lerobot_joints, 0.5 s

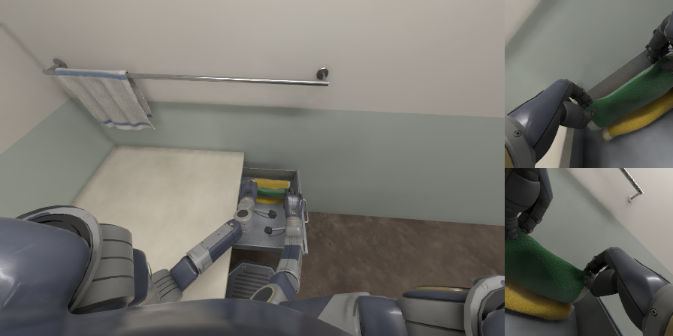R joints -92 32 135 61 113 -51 -158, 489 -98 799, 78 5 -62, 62 4 78, 4, tips 17 45 121, 21 64 127, 4 63 127, -13 56 123, -27 55 109. L joints -57 -5 20 79 -64 -38 80, 482 64 799, 43 2 -90, -90 -5 -43, 4, tips 18 -42 122, 21 -62 126, 4 -61 127, -13 -52 122, -27 -54 110. Torso joints 675. Base. Head 9 54. Camera 104 11 1526, 58 9 -81, 15 -99 0
{"right_j1.pos": -92.1, "right_j2.pos": 32.3, "right_j3.pos": 134.9, "right_j4.pos": 61.5, "right_j5.pos": 113.3, "right_j6.pos": -50.7, "right_j7.pos": -158.5, "right_grip.pos": 4, "right_thumb_x.pos": 16.8, "right_thumb_y.pos": 45.0, "right_thumb_z.pos": 121.2, "right_index_x.pos": 21.2, "right_index_y.pos": 63.9, "right_index_z.pos": 126.7, "right_middle_x.pos": 3.7, "right_middle_y.pos": 63.4, "right_middle_z.pos": 127.3, "right_ring_x.pos": -12.6, "right_ring_y.pos": 56.4, "right_ring_z.pos": 122.8, "right_little_x.pos": -27.1, "right_little_y.pos": 55.4, "right_little_z.pos": 108.7, "left_j1.pos": -56.8, "left_j2.pos": -4.6, "left_j3.pos": 20.4, "left_j4.pos": 78.8, "left_j5.pos": -63.6, "left_j6.pos": -38.2, "left_j7.pos": 80.4, "left_grip.pos": 5, "left_thumb_x.pos": 17.8, "left_thumb_y.pos": -41.8, "left_thumb_z.pos": 122.5, "left_index_x.pos": 20.7, "left_index_y.pos": -61.9, "left_index_z.pos": 126.3, "left_middle_x.pos": 4.4, "left_middle_y.pos": -60.6, "left_middle_z.pos": 126.7, "left_ring_x.pos": -13.0, "left_ring_y.pos": -52.5, "left_ring_z.pos": 121.9, "left_little_x.pos": -27.5, "left_little_y.pos": -53.7, "left_little_z.pos": 109.6, "t1.pos": 674.7, "forward.pos": 0.0, "left.pos": 0.0, "turn_left.pos": 0.0, "pan.pos": 8.6, "tilt.pos": 54.3}

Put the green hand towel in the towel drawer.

{"right_j1.pos": -93.8, "right_j2.pos": 35.3, "right_j3.pos": 141.2, "right_j4.pos": 64.7, "right_j5.pos": 106.0, "right_j6.pos": -49.2, "right_j7.pos": -154.7, "right_grip.pos": 0, "right_thumb_x.pos": 18.6, "right_thumb_y.pos": 64.5, "right_thumb_z.pos": 111.4, "right_index_x.pos": 20.0, "right_index_y.pos": 43.3, "right_index_z.pos": 119.1, "right_middle_x.pos": 4.8, "right_middle_y.pos": 51.6, "right_middle_z.pos": 121.4, "right_ring_x.pos": -12.9, "right_ring_y.pos": 54.3, "right_ring_z.pos": 121.2, "right_little_x.pos": -27.0, "right_little_y.pos": 55.3, "right_little_z.pos": 108.7, "left_j1.pos": -57.4, "left_j2.pos": -6.1, "left_j3.pos": 18.9, "left_j4.pos": 80.1, "left_j5.pos": -56.2, "left_j6.pos": -41.0, "left_j7.pos": 75.9, "left_grip.pos": 0, "left_thumb_x.pos": 18.8, "left_thumb_y.pos": -64.8, "left_thumb_z.pos": 111.4, "left_index_x.pos": 19.9, "left_index_y.pos": -41.7, "left_index_z.pos": 118.4, "left_middle_x.pos": 4.9, "left_middle_y.pos": -49.5, "left_middle_z.pos": 121.6, "left_ring_x.pos": -13.0, "left_ring_y.pos": -52.1, "left_ring_z.pos": 121.8, "left_little_x.pos": -27.4, "left_little_y.pos": -53.7, "left_little_z.pos": 109.6, "t1.pos": 674.3, "forward.pos": -0.1, "left.pos": 0.0, "turn_left.pos": 0.0, "pan.pos": 8.5, "tilt.pos": 54.4}
